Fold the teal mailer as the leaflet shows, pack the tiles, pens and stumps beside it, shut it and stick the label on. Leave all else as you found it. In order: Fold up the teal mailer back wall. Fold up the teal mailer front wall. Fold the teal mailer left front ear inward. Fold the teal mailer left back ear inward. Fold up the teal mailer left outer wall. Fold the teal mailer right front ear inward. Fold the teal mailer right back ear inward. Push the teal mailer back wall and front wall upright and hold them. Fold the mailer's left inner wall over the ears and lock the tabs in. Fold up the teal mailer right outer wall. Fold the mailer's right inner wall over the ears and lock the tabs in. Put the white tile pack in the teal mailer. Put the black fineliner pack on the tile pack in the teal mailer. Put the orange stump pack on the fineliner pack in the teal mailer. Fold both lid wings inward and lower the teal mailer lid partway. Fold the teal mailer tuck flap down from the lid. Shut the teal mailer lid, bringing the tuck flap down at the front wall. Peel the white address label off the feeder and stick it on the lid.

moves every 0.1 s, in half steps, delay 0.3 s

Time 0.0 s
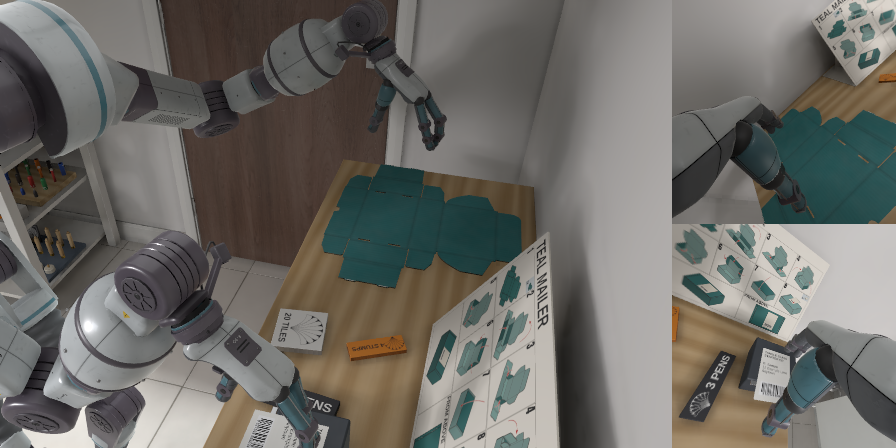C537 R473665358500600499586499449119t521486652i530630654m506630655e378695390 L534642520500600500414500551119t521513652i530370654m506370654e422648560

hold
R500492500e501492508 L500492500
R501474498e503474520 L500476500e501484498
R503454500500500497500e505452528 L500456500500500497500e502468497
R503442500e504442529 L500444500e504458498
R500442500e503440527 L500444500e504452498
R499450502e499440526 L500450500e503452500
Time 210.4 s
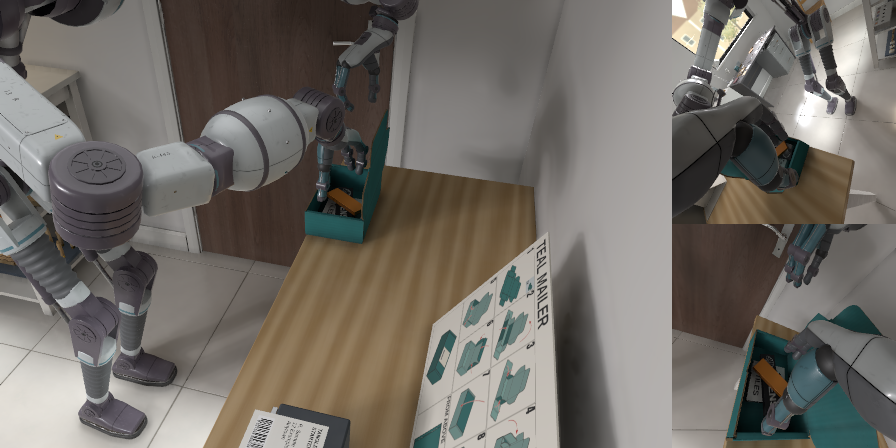C537 R501668513501600502555497583119t522487652i530629654m505628655e415606403 L512644567510599486584500554056t521480653i530404655m506403655e448564652

R478476475499492498500t500510501i500490500m500490500
R474470470499484496500t500511500i500490499m500491500
R475472472499474496500t500511500i500490500m500490500e484478474
R477476474499468496500t500510500i500490500m500489500
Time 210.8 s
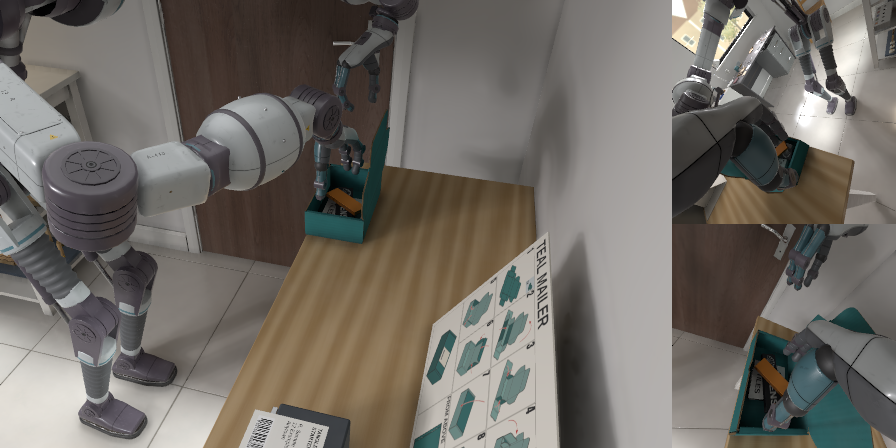C537 R499666511502600502554497584106t521493653i530620655m506617655e414605402 L512644568510598486584500554056t521480653i530404655m506403655e448564652

R480480477499464496500t500510500i500490500m500489500
R483482478499462496500t500511500i500490500m500495500
R483480478498462494500t500510500i500496500m500495500
R483478478498462494500t500508500i500495500m500496500
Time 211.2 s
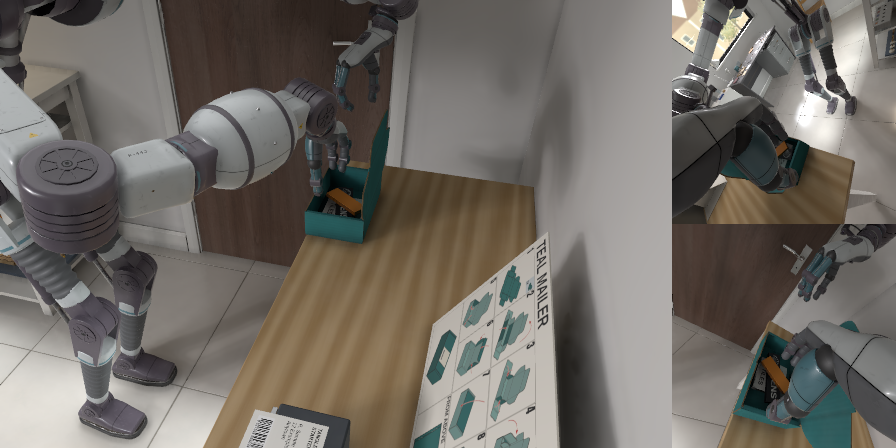C537 R493660505506600502534496594076t521508653i530605655m506602655e410601395 L512644567510598486584500554056t521480653i530404655m506403655e448564652

R485480478498464494500t500503500i500496500
R489478476499464496500t500503500i500496500
R498474471499464496500t500504500i500497500m500498500e506486498
R508468466498462494500t500500499i500499500m500500499 L501500498
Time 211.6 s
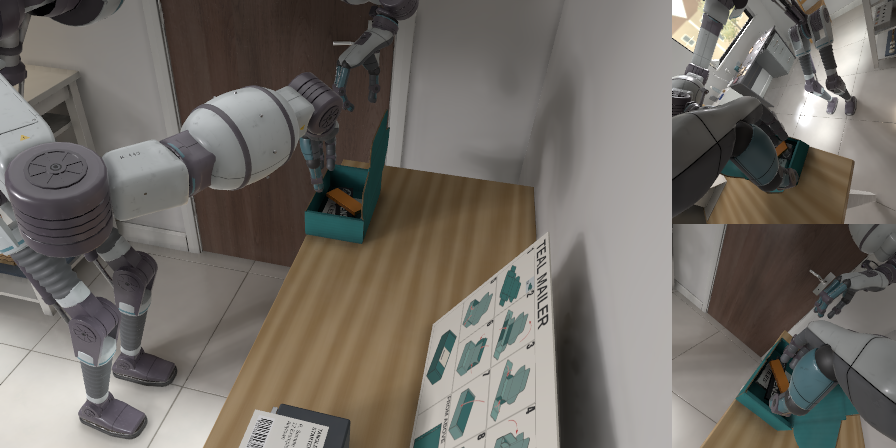C537 R490655500510599503507496600059t521518653i530598655m506597655e408601394 L512644567510598486584500554056t521480653i530404655m506403655e448564652

R519464461498462494500t500500499m500501500 L502498487
R525462459496464495500t500499500m500501500 L504494472
R529462460496466495500 L508492450
R534464462497466497500 L515492433e532492455
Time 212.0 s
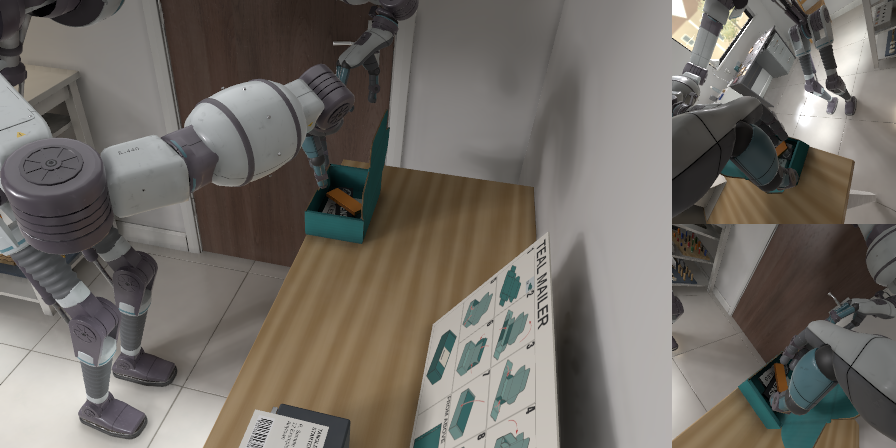C537 R491649494514599505481497598056t521519653i530596655m506596654e409598394 L512643567510598486584500554056t521480653i530404655m506403655e449564652

R546474473499472498500 L527494425e539494442
R559486486499482498500 L539498429e541498435
R568498502498490499500 L546506440e540506433
R571506512 L548508452e535508437
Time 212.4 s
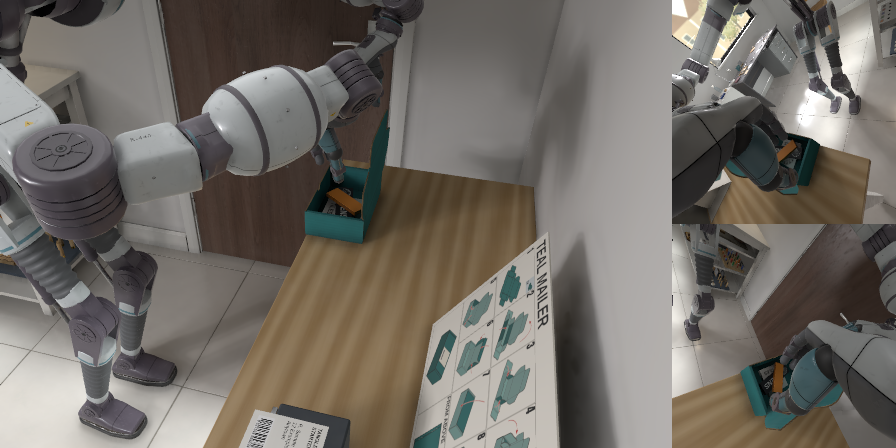C537 R497642486515598508458499591057t521519653i530596655m506596654e414595398 L515642554510599486584500554056t521480653i530404655m506403655e455563643

R557508514 L537510465e526508450
R538506509 L526504477
R516502504 L511502488
hold
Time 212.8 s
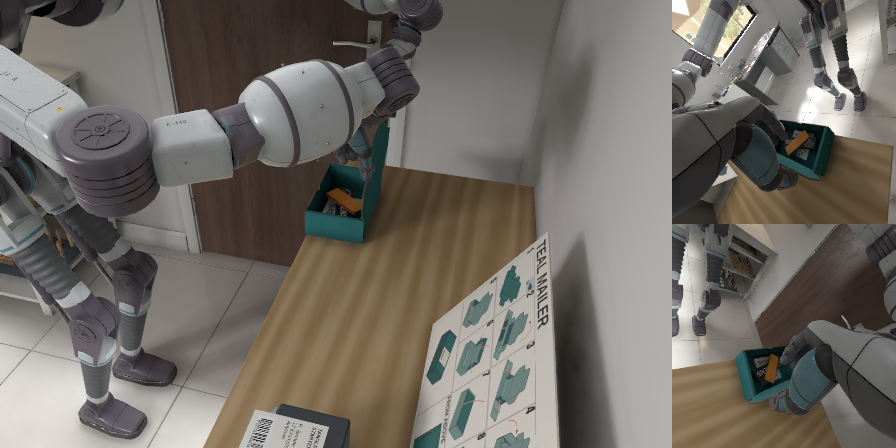C537 R511642487515599508454499589057t521519653i530596655m506596654e423593409 L524643544509599486584500554056t521480653i530404655m506403655e462564630

R500498500
hold
hold
R502508499 L502508501
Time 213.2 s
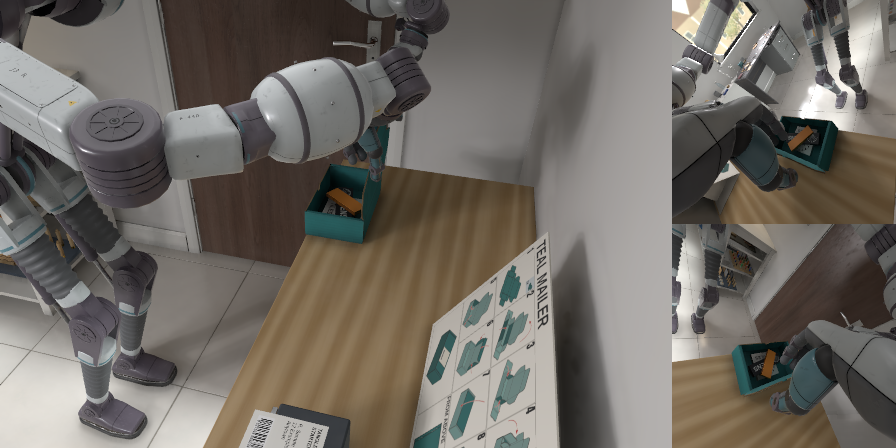C537 R513643488515598508454500589057t521519653i530596655m506596654e425593411 L526643542509599486584500554056t521480653i530404655m506403655e463565628

R500518500 L500516500500502500500
R500532500 L500532500
R500542500500502500500e496516501 L500542500t500498500i500502500m500502500
R501548502e496518499 L500546500t500494500i500505500m500505500
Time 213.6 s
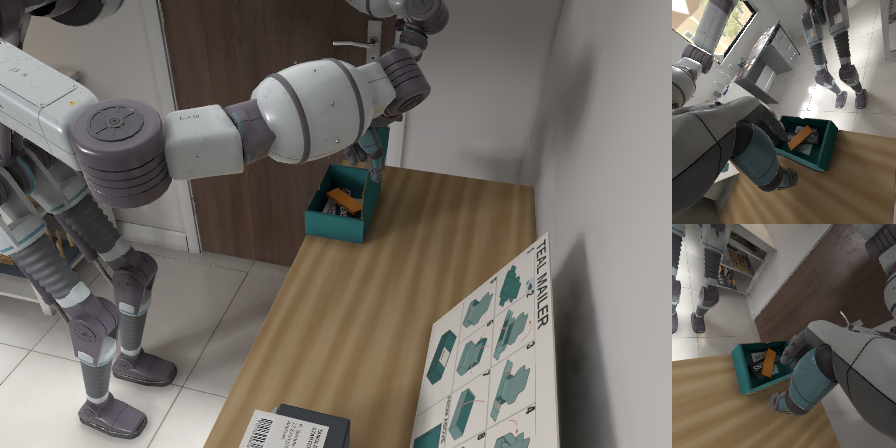C537 R513644488516598508454500589057t521519653i530596655m506596654e424594411 L526645542509599486584500554056t521480653i530404655m506403655e463565628

R501544502500504500500t500502500i500498500m500498500e496518499 L500540500498498501500m500505500e501514498
R499532502500506500500t500505500i500494500m500495500 L498528501498494501500i500505500m500505500
R499514502501510498500t500505500 L498512499499490498500t500499500i500501500m500501500
R497506505501512498500t500505500i500495500m500495500 L495504497499488498500t500495499i500504499m500502499
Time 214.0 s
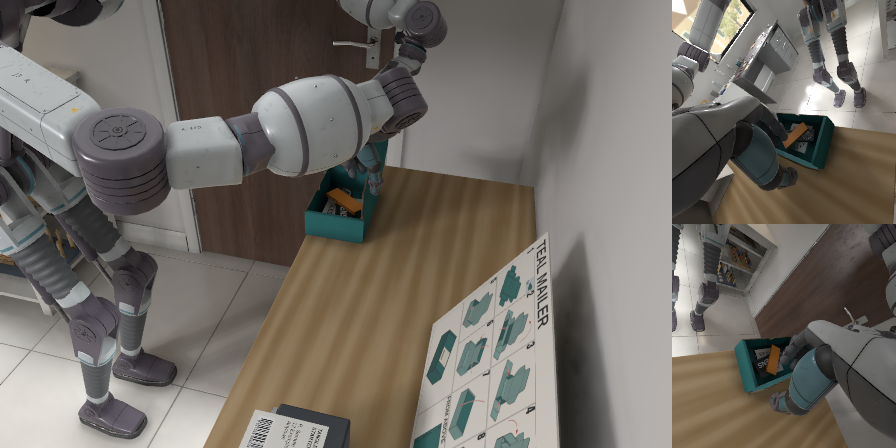C537 R513654488515599507456500590056t521520653i530596655m506596654e424598411 L526654542509599485584500554048t521476653i530408655m506408655e464570627

R495504504500514500500t500504500i500496500m500495500 L493502498500486500500t500499500i500502500m500503500
R495500504500518500500t500504500i500495500m500495500 L496498499500480500500t500496500i500504500m500505500
R495500504500524500500t500504500m500496500 L494500502500476500500
R493502504500530500500t500504500m500501500 L492502502498470501500t500498500i500501500m500499500
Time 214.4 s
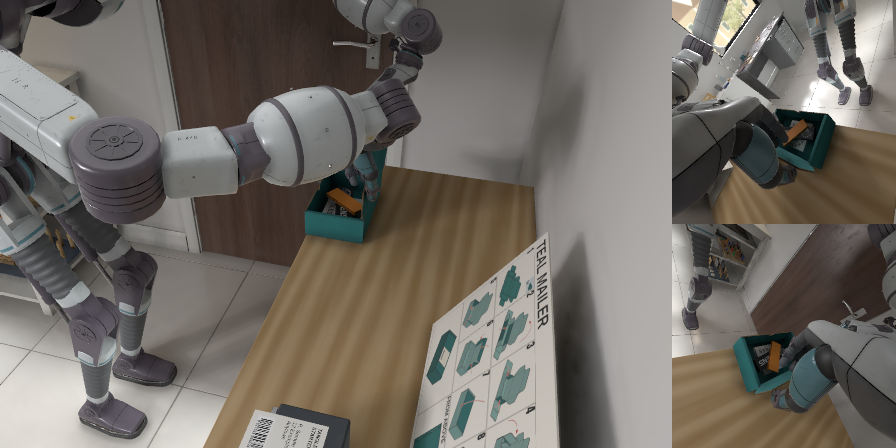C537 R513656489517598507462500593045t522525653i530590655m506591654e422600410 L525656542511598486580500560042t522473653i530411654m506410654e463570629

R491500505500534500500t501504499i500497499m500499499e475496468 L490500501498466501500t501494499i500502499m500500499e478488538
R489500505502536499500t501508498i500495498m500497499e475492466 L488500502500464500500t502488498i500505499m500502499
R491498505502538499500t502513497i500492498m500495499 L487498500499462498500i500506499
R492500507500538500500 L489500497498460499500t503488498i500506499m499506499
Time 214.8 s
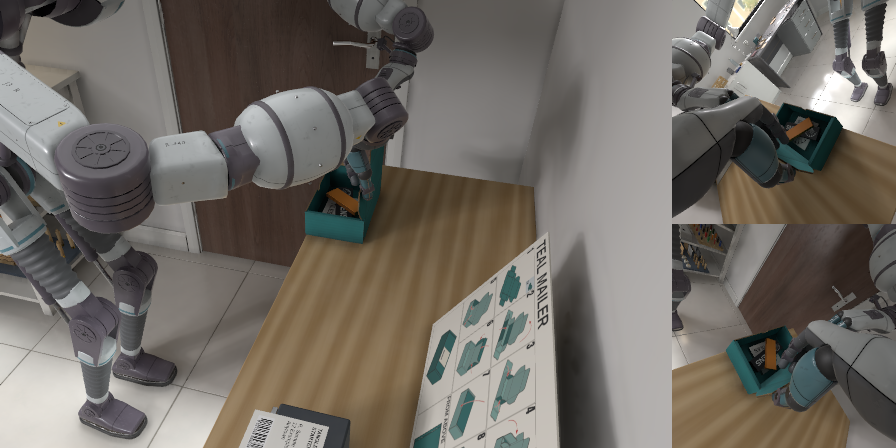C537 R512656489517598502483501599039t520528653i530585655m506588654e418600404 L524656542513598489565500576038t520471653i530414654m506412654e459569636

R493498511500540500500t502512498i500495499m500494499 L488500495498460501500t502489498i500505500m499507499
R491498513499540498500i500497500m500494499 L488500493498462501500t502490498i500503500e480482529
R493500512499538498500t502508499i500497500 L488500493499464498500t502491498i500503500m500506499e482476524
R493500512502532499500t502508498i500497500m500495499 L489498491499468498500t502491498i500503499m500506499e485476519
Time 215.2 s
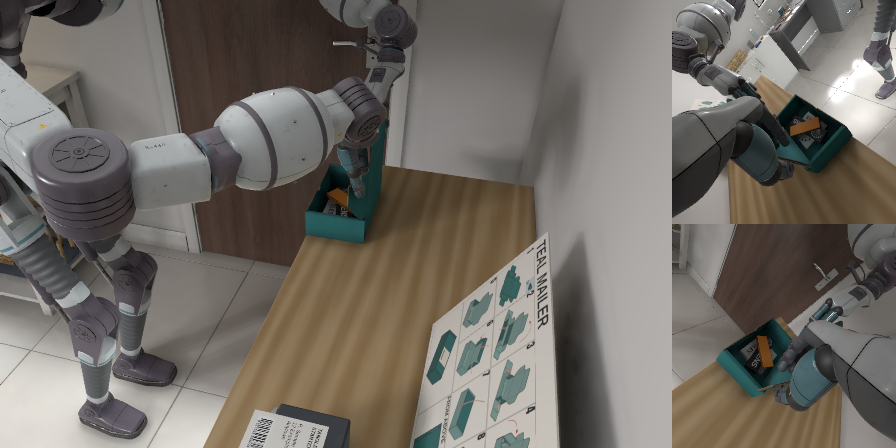C537 R510656490517599498506501600027t521534652i530577653m506586654e415599400 L522656542516598492545500589028t521465652i530420653m506413654e456567642

R495500512502526499500t502508498i500497499m500495499 L489498493498474501500i500503499
R497500509500516500500t502508498i500497499m500495499 L492500494498484501500i500503499m500505499
R499498509500508500500 L494500494t502493499
R497500509i500498500m499497500 L494500494i500502500m500503500
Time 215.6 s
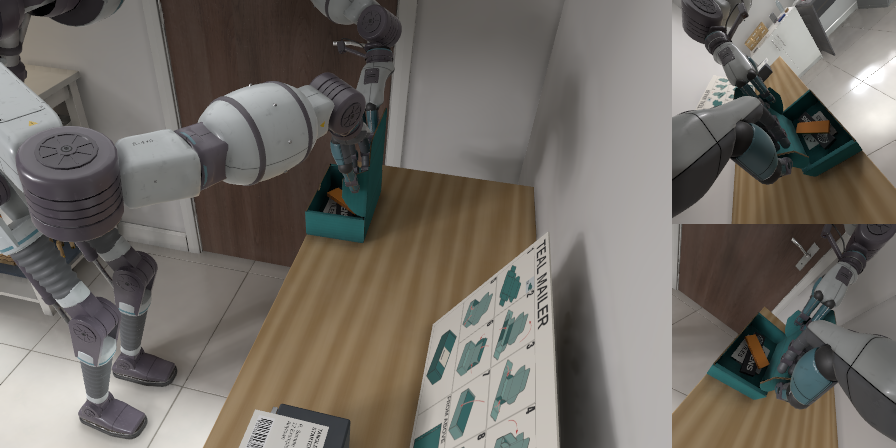C537 R509656493516598494531500595018t520539651i530574652m506582653e412596396 L519656540517598496523500597017t520459651i530424653m506418654e452563647

R496502507t502506499m499498500 L494500495t502494499i500502500m500503500
R497500505i500498500m500498500 L494500495t502494498i500502500m500503500
R499498504t502506499i500498500m500498500 Lt502493499i500503500m500503500
Rt502506499i500498500
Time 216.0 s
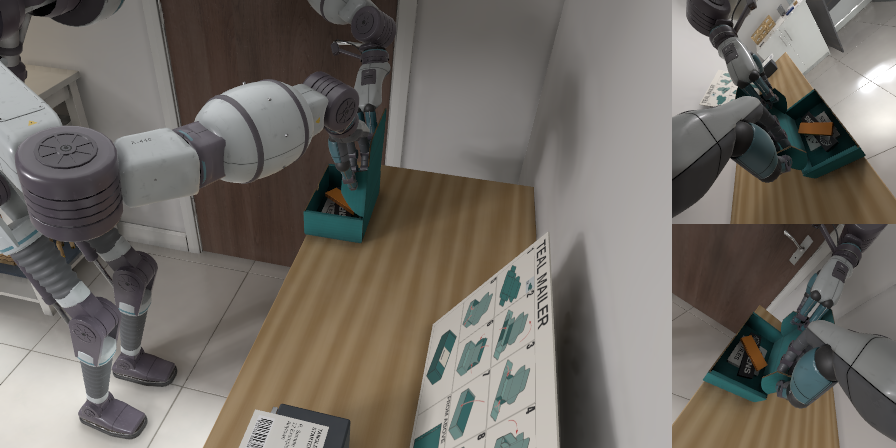C537 R508656495516598494536500593011t520542651i530571652m506577653e412596396 L518656540518598496518500598010t520456651i530427652m506423653e451561648

Rt502506499i500498500m500498500 Lt502493499i500502500m500502500
Rt502507499i500498500m500498500 Lt502493498i500502500m500503499
Ri500498500m500498500 Lt502493498i500503500m500503499
Rt502507498i500498500m500497500 Lt502493498
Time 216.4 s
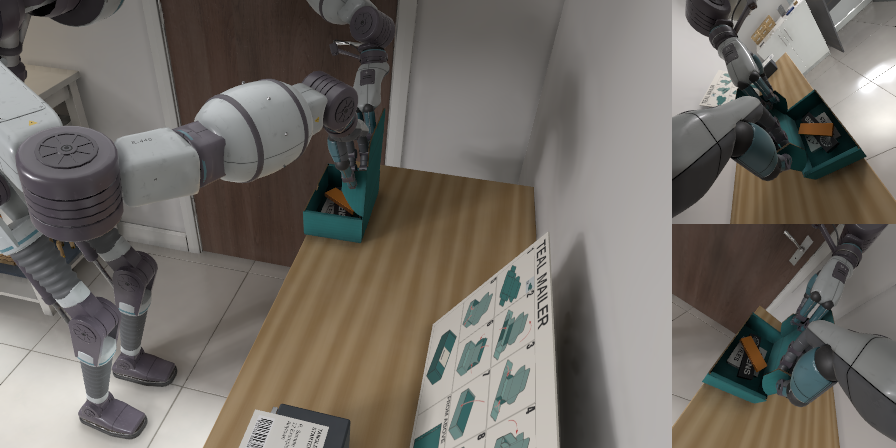C537 R508656495516598494536500593007t521544651i530569652m506575653e412596396 L518656539518598496518500598005t521454651i530430652m506425653e451561648

Rt502507498i500497500 Lt502492498i500503499
Rt502508498m500497500 Li500503499m500502500
Ri500497499
Rt501509498i500496499
R498500501499500498500m500498500 L498500499t502491497i500504499
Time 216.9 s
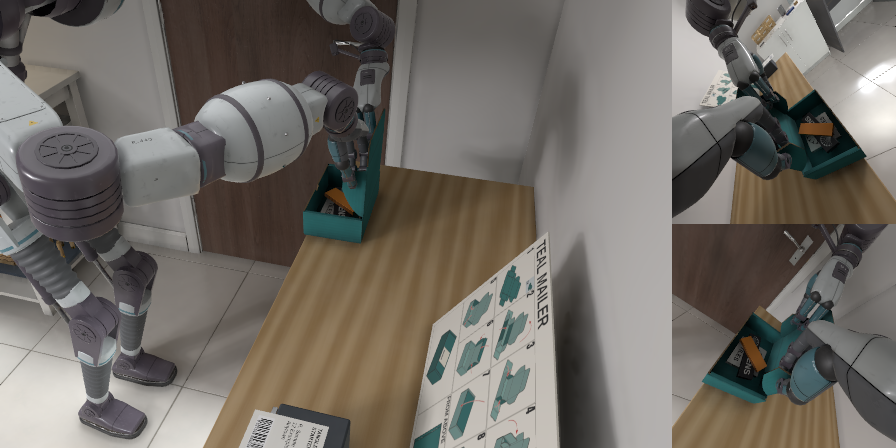C537 R508656495516598494536500593003t521545651i530567653m506572653e412596396 L518656539518598496518501598002t521453651i530431653m506429653e451561648

R492504502498500494500t501510498 L492504500501502496500
R485508505497500490500t502510497i500495499e490496488 L484508503499502490500
R475514508494500481500t502511497m500498500e481498481 L475514506496500480500
R469520509491498471500i499494498 L467520508491500471500m500500501
R466526511491498465500i499494498 L463524509489502466500i500504499
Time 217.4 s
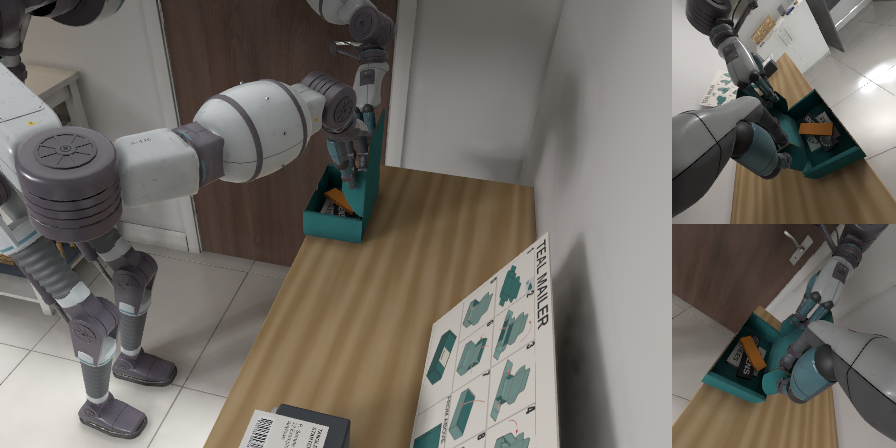C537 R507656495519598493536500593002t521546652i530566653m506570653e411596395 L517656539520598496518500598001t521452651i530432653m506429653e450561649

R466528511491500463500 L468528510491502463500e460514548
R473526508492500467500 L473526508492500467500i500505499e467514537
R481524508491498471500m500499499 L478526505491500471500i500505498m500501499e472520532
R485522507492498475500 L484524503492502475500e473536529
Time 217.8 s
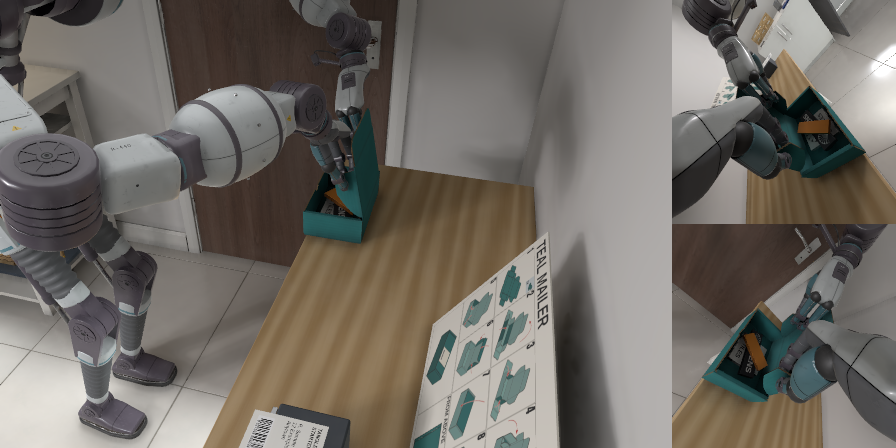C537 R502658496535593488536498593001t521546652i529566653m506568653e406597391 L512658541536593492518502598001t521452651i530431653m506429653e445561656

R485522507493500477500 L484524503493502477500t502491498
R487522506495500476500 L486524502494502479500m499500500
R487522506493500477500 L486524502495500478500e467566529
R487522506494500479500 L488524502495500478500t502490497m500500501e465568528
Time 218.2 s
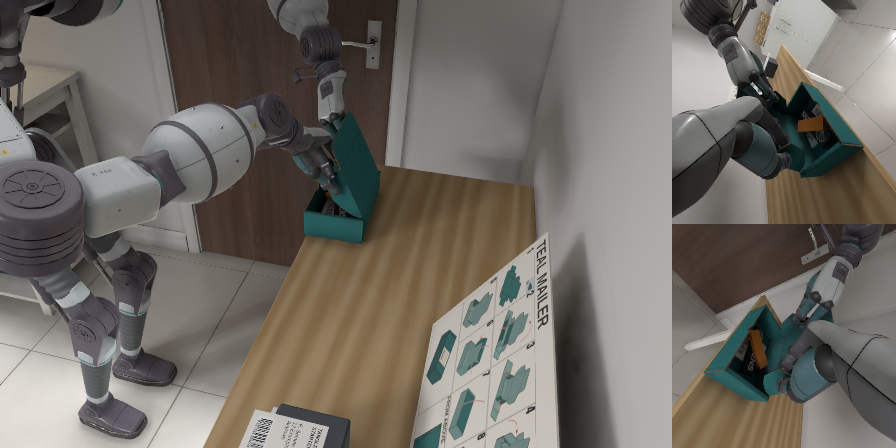C537 R497662498555581483535496594000t521546652i529566653m507567652e399608388 L507662542557581486519504598001t521452651i530432653m507430653e436569665

R489520505494500481500 L490522503494500479500e465566523
R491520505494500481500 L490522503494502481500e466564519
R491520505494500481500 L492522502494500481500e467562516
R493518504494498481500 L492522502494500481500
